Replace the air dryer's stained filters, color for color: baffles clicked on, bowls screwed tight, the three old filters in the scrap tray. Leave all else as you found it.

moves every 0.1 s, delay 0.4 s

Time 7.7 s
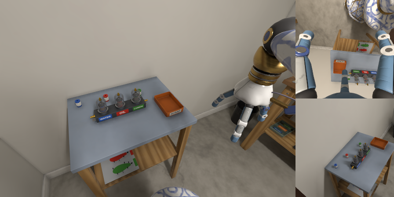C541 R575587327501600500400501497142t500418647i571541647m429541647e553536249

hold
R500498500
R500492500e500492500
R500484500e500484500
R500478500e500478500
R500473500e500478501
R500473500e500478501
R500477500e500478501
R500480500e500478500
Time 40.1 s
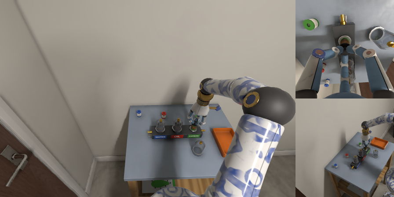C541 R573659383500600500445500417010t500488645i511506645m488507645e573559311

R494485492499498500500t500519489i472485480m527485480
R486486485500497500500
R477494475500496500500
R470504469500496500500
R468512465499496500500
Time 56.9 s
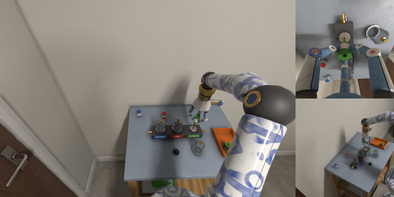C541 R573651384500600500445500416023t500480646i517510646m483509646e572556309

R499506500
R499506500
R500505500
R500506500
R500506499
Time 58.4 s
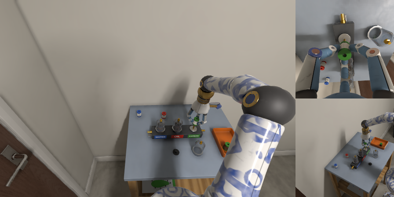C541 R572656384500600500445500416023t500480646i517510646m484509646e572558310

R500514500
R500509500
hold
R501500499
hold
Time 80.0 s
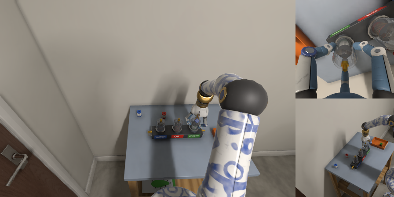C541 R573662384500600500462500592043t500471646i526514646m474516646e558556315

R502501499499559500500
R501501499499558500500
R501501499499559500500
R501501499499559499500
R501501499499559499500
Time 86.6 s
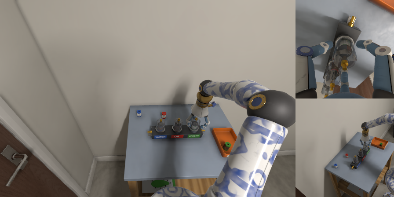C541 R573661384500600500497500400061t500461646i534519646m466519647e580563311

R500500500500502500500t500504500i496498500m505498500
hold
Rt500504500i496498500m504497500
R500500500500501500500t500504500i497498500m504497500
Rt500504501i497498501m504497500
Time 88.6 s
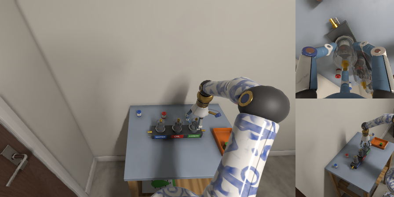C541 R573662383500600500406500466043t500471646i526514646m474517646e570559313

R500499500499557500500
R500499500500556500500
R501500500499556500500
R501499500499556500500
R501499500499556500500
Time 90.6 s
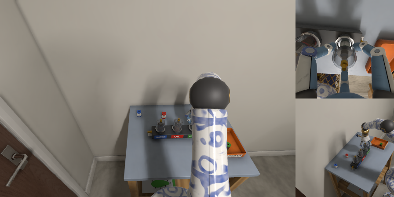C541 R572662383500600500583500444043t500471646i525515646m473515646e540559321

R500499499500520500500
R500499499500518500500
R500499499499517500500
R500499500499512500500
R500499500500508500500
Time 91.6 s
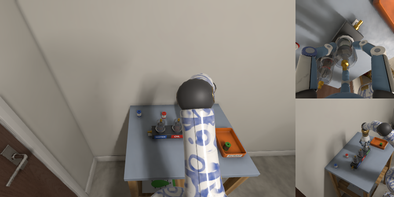C541 R572662383500600500518500402043t500471646i528512646m476518646e534561322

Ri460490478m530470477
R501500500500499500500
hold
Ri460490478m530470476
Rt500518493i476490490m522484489
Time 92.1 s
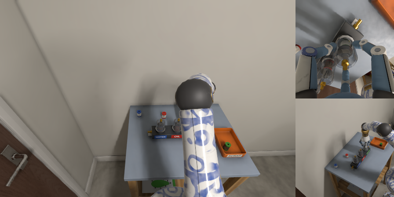C541 R572662383500600500517500401043t500471646i528512646m476517646e534561323

R500500500500500500500t500503499i495499499m504496499
Rt500499500i500501500m499500500
Rt500499500i501501500m498500500
Rt500499500i501501500
R500500500500501500500t500498500i501501500m498500500
R500500500500501500500t500493500i505505500m493502500
R500500500500501500500t500493500i504505500m492501500
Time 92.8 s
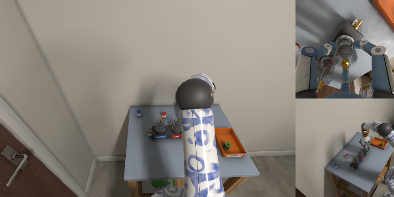C541 R572662383500600500518500402047t500469646i530512646m474519646e534561323

R500497500500501500500i503505500m495501500
R500491500m498500500
R500483500i500502500
R500474500m500499500
R498468500500502500500
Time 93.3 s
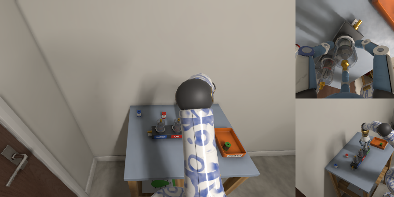C541 R572662383500600500516500401060t500462646i534517646m467520647e534561322

R493465499500507500500
R483469499500511500500
R470479499499514500500
R460492499499515501500
R457503498499516501500
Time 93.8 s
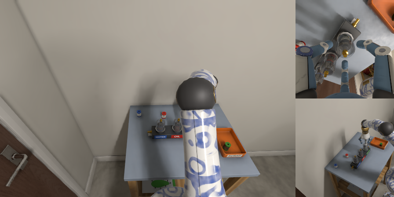C541 R572650383501600500513500401062t500461646i534519646m466520647e533556317

R461512498500515500500
R471520499500514500500
R482526499500511500500e482511506
R492527500e485514510
R498526500e491512510
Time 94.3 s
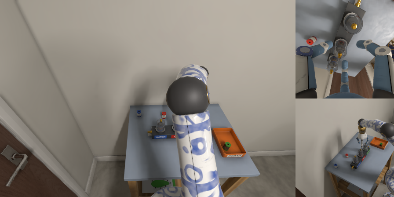C541 R554645383500600500487500401062t500461646i534519646m466519647e523554312

R501522500
R501517499
R500513500
R500508500
hold
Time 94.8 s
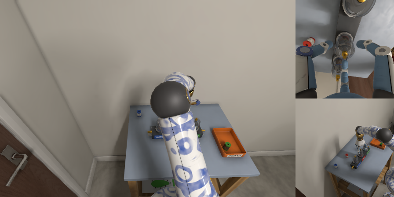C541 R547658382500600500475500403062t500461646i534519646m466519647e517559316

hold
hold
R499500500t500504500i496498500m504498500
R499500500500498500500
R499500500t500504500i496498500m504498500
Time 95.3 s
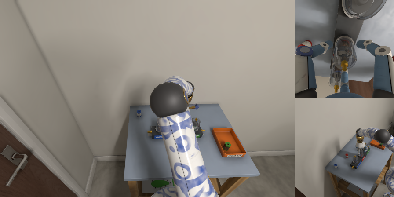C541 R548662382500600500475500403062t500461646i534519646m466519647e517561318

Rt500504500i496498500m504497500
R500500500500499500500t500504500i496498500m504497500
Rt500504500i496498500m504498500
Rt500504500i499499500m501499500
R500500500500499500500t500504499i494496498m507496498
R500500500500498500500t500516494i479488491m521488490
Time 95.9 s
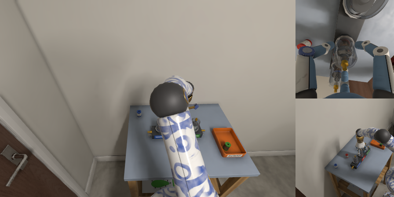C541 R547662383500600500477500403051t500466646i529517646m472516647e517561318

R500500500500497500500t500526488i467481481m533481480
R500500500500493500500t500529486i465479478m536480477
R500499500500488500500
R500499500500482500500t500527487m536482478
R499499500500476500500i468478479m538484478
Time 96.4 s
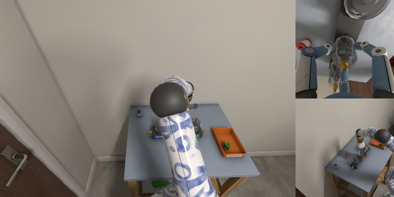C541 R547663383500600500480500402044t500470646i526516646m474514646e517560318

R499499500500468500500i470477479m539486478
R499499500500460501500
R499499500500451501500
R500499499500446500500
R500499499501443500500
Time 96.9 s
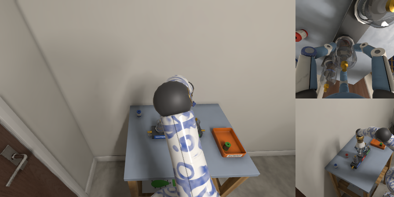C541 R547663383500600500515500401043t500470645i524517646m472512646e520559317

R500499500501442501500
R500499500500442501500
R500499500500443500500i465479478m536482478
R500499500501443500500
R500499500500443501500
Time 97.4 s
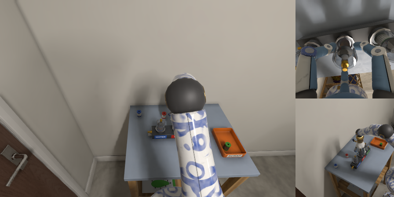C541 R547663383500600500590500456043t500471645i527515646m474515646e528556317

R500499500500442501500
R500499500500443501500
R500499500500442501500
R500499500500443501500
R500499500500443501500
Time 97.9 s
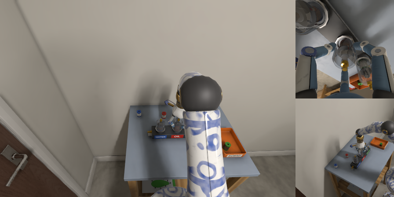C541 R547662383500600500584500554043t500471645i526515646m474514646e536554316

R500499500500443501500
R500499500500443500500
R500499500500443500500i465480478
R500499500500443501500
R500499500500443501500
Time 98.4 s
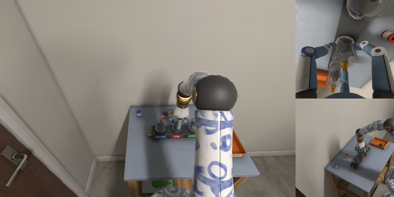C541 R547662383500600500496500600043t500471645i526515646m474514646e544554315

R500499500500443501500
R500499499500442500500
R500499499500442500500
R500499500500443501500
R500499500500443501500
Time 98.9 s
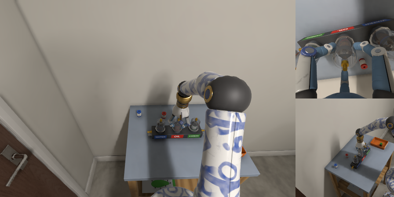C541 R547662383500600500412500548043t500471645i526515646m474514646e551554315

R500499499500442500500
R500499499500443500500
R500499499500442501500
R501499499500443501500
R500499500500443500500
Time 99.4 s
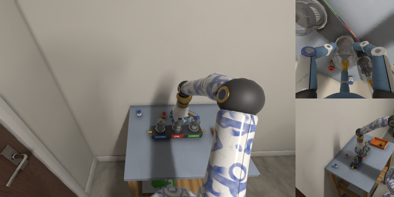C541 R547662383500600500414500448043t500471645i526515646m474514646e559556315

R500499500500451500500
R500499499500463501500
R501499499500478501500
hold
hold
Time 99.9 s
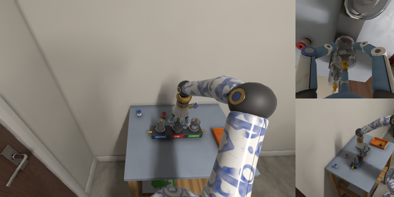C541 R547662383500600500496500400043t500471645i526515646m474514646e567559315

hold
R500499500500502500500t500514495i481489492m521491492
Rt500499500i499500500m501500500
R501499500500502500500i501500500m499500500
Rt500499500i501500500m499500500
R500500500500502500500t500499500i501501500m499500500
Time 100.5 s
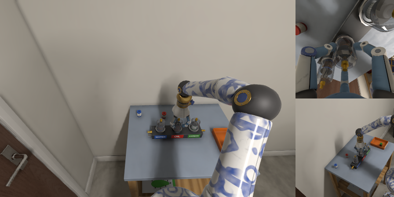C541 R547662383500600500516500401043t500471645i526515646m474514646e569560315

Rt500498500i502501500m499501500
R500500499500502500500t500493500i505503500m495503500
R500500500500505500500m495504500
R500499500500517500500t500496501m496503500
R500499500500529500500i502501500
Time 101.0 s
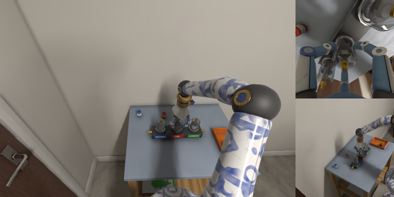C541 R547662383500600500513500401049t500468646i528517646m471516647e569560315

R500500499500542499500
R500500500500552499500
R499500500500557499500
R500499500500557500500
R500499500500556500500
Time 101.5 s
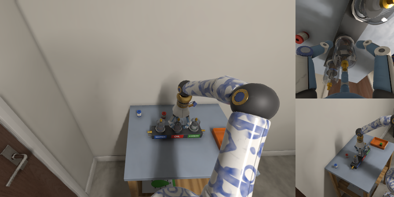C541 R547662383500600500483500402061t500461647i533519646m466519647e565558315

R500500500499557500500
R499500500499558500500
R500500500500557499500
R500499500500557499500
R500500500499557500500
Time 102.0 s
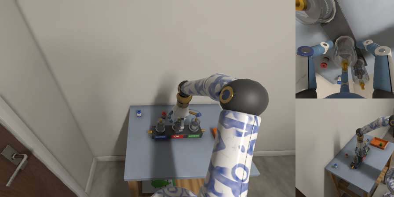C541 R547662383500600500407500463062t500461647i534520646m466520647e557555315

R500500500499557500500
R500500500500557500500
R500499500500557499500
R500499500500557499500
R500500500500557500500
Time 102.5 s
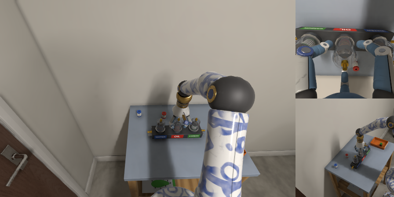C541 R547662383500600500421500561062t500461647i534520646m466520647e549554315

R500500500500557500500
R500500500499557500500
R500500500499557500500
R500500499500557500500
R500500499500557499500
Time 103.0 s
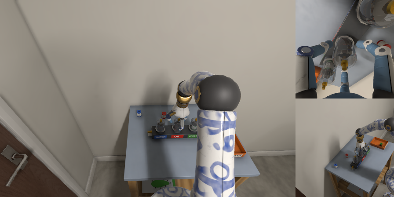C541 R547662383500600500511500599062t500461647i534520646m466520647e542554315

R500499500500557499500
R500500501500557500500
R500500500500557500500
R500500500499556500500
R500500500499556500500
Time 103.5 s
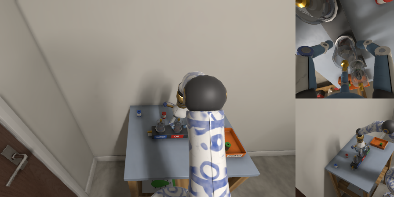C541 R547662383500600500591500541062t500461647i534520646m466520647e534554316

R500500500500557499500
R500500499500557499500
R500499500500556500500
R500500500500549500500
R500500500499537500500
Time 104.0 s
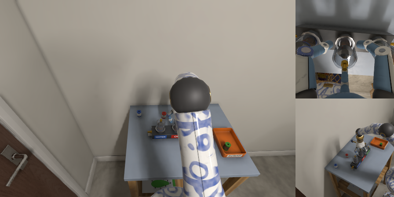C541 R547662383499600500582500443062t500461647i534520646m466520647e526557317

R500500500500521500500
hold
hold
hold
R500500500499499500500t500505500i496498500m504497500
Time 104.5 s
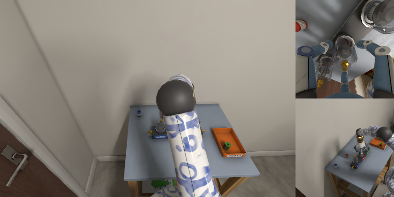C541 R547662383500600500513500401062t500461647i534520646m466520647e520559317

R500500500499498500500
R500500500500498500500t500505500i496498500m505497500
Rt500505500i496497500m505498500
R500499499500499500500t500505500i496498500m505498500
Rt500505500i496498500m505498500
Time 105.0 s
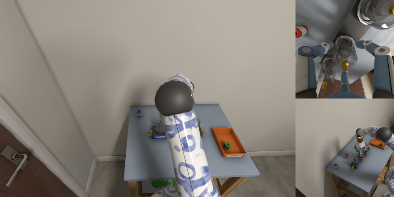C541 R547662383500600500511500401055t500465647i531518646m469518647e520559317

R500500500500499500500t500505498i495497498m506497498
Rt500516494i482489493m518489492
R500500500500498500500t500525489i471483485m529483484
R500499500500495500500t500527487i468481481m532481480
R500499500500484500500m532482481
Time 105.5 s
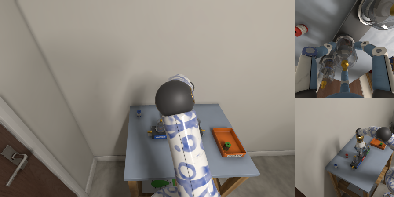C541 R547662383500600500513500401047t500469647i528516647m473516647e520559317

R500499500500472500500
R500499499501458500500i470480482
R500499499501449500500
R500499500500444500500
R500498500500443500500
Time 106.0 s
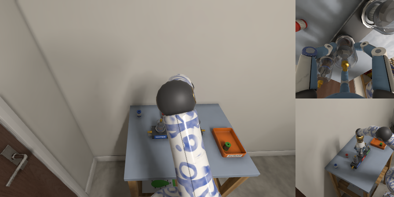C541 R547662383500600499535500406044t500471646i526516646m474515646e522558317

R501498500500443501500
R501499500500443501500
R500499500501443501500
R500498500501444501500
R500499500500443501500
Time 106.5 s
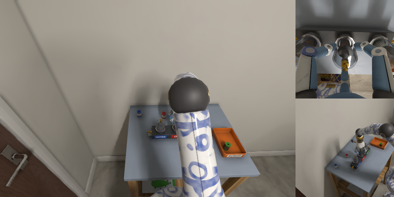C541 R547662383500600500597499475043t500471646i526516646m474515646e529555316

R500499501500443500500
R500498501500443500500
R500498500500443501500
R500499500500443501500t500526488i470479482m532483481
R500499500500443501500
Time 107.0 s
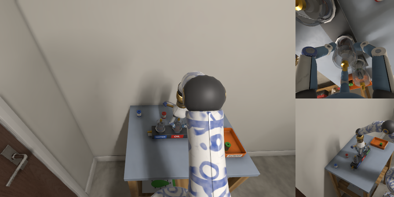C541 R547662383500600500571500570044t500471646i526516646m474515646e537554315

R499499500500444501500
R499499500500443501500
R499499500500444501500
R499499500500443500500
R499498500500443500500
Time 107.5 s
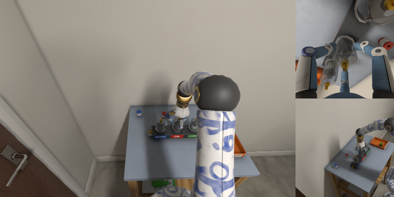C541 R547662383500600500477500597043t500471646i526516646m475515646e545554315

R499498500500443501500
R499499500500444501500
R500499499500443501500
R500499499500444500500
R500499499500444500500
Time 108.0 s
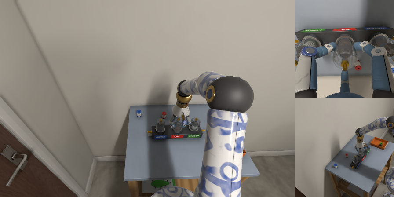C541 R547661383500600500405500531043t500471646i527516646m475515646e552554315

R500498499500443501500
R500499499500443501500
R500499499500443501500
R500498499500444500500
R500497500500452500500
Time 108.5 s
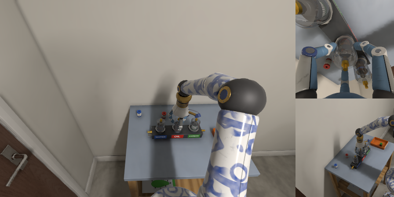C541 R547661383500600500423500436043t500471646i527516646m475515646e560556314

R501496500500463501500
R500498500500479501500
R500500500i469479481m530482482
hold
hold
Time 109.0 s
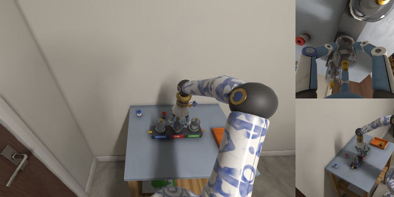C541 R547660383500600500502500400043t500471646i527515646m475515646e567559314

R500494500
R500488500
R500480499
R500474499
R500467500
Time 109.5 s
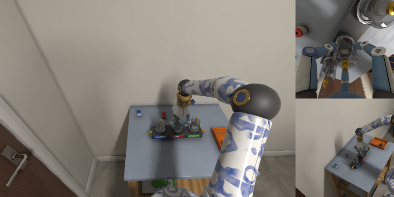C541 R547660383500600500509500400043t500471646i527515646m475515646e568559314

R500463498
R500469485500504500500
R501481470500508500500
R501497458500510500500i469480481m530481482
R501511454499511500500
